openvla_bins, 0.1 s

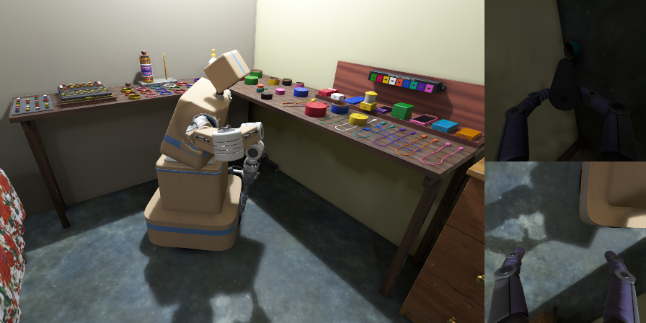R 8 153 1129, -17 85 49, 9 -49 87, 126, tips 0 -74 146, 0 74 147. L 181 -11 2128, 65 33 68, -58 79 17, 42, tips 0 30 146, 0 -29 146. Base. Camera 1142, 3 -87 -49

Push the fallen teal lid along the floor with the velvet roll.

128 128 128 128 128 128 255 128 128 128 128 128 128 130 131 123 128 128 128 56 128 128 128 128 128 128 128 128 128
